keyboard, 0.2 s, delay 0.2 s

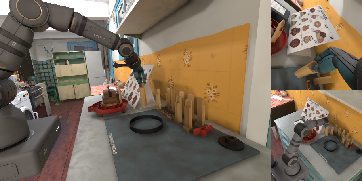R 20 112 680, 12 99 2, 46 -8 89, 3, tips 13 32 104, 18 48 105, 3 48 106. Base. Camera 282, -2 20 98, 100 8 0

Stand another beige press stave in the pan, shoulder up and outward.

> a25 r3 w8 q12 l1 x3
